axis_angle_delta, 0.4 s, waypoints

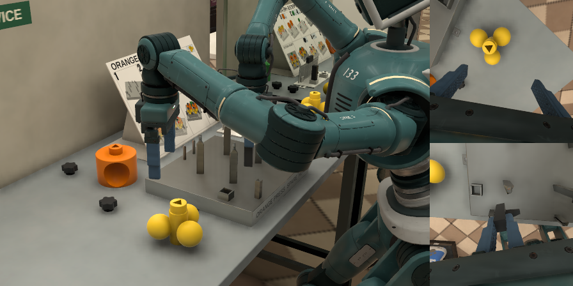R 330 79 168, -1 0 -100, -8 -100 0, 17. L 480 296 209, 0 0 -100, 0 100 0, 110. Base. Camera 248 1187 644, 13 -91 -40, -99 -15 1

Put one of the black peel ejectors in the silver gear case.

right position: 4.8 4.8 -1.6; rotation: 0.00 0.00 -1.00 16.9; gripper: 0.2
left position: 0.0 0.0 0.0
base: 0.0 0.0 0.0
